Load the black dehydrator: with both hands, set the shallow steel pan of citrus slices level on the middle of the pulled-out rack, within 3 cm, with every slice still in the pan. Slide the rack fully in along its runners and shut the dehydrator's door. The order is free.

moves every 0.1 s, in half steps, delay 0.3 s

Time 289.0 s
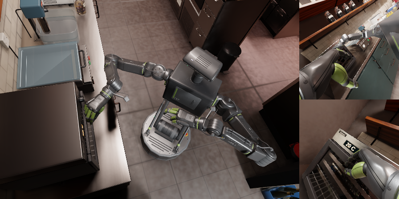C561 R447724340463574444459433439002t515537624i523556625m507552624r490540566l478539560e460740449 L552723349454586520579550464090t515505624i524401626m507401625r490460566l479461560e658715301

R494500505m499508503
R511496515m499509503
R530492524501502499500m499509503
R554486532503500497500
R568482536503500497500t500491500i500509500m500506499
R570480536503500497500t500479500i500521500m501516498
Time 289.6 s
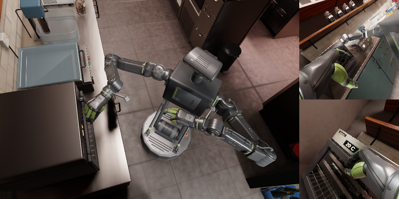C561 R448723342462574444458433439005t515537624i523556625m506559626r490540566l478539560e460739451 L551723349454587521579550464090t515505624i524401626m507401625r490460566l479461560e658715301

R563482534t500478500m501517499
R550486528504498499500i500514500
R534490520
R517494509501500499500
hold
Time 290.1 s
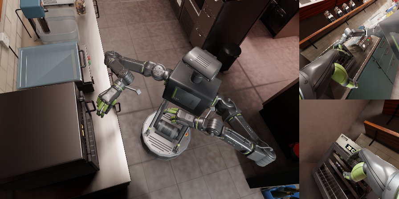C561 R466719352464576446457435437046t515516625i523577625m506578625r490540566l478539560e460736452 L551723349454587520579550464090t515505624i524401626m507401625r490460566l479461560e658716301

hold
hold
hold
hold
hold
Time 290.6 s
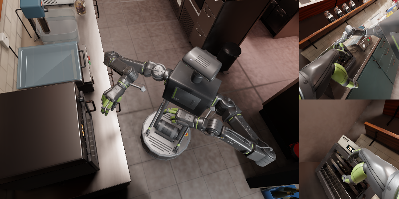C561 R467719353464577447457436436050t515514624i524579625m506579626r490540566l478539560e460736451 L551723349454587520579550464090t515505624i524401626m507401625r490460566l479461560e658716301

hold
hold
hold
hold
hold
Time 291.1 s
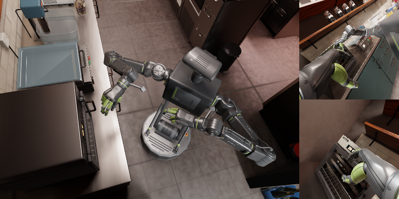C561 R467719353465577447457436436050t515514624i524579625m506579626r490540566l478539560e460736451 L551723349454587520579550464090t515505624i524401626m507401625r490460566l479461560e658715301

hold
hold
hold
hold
hold
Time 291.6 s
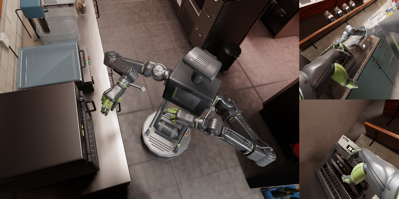C561 R467719353465577447457436436050t515514624i524579625m506579626r490540566l478539560e460736451 L551723349454587520579550464090t515505624i524401626m507401625r490460566l479461560e658715301

done
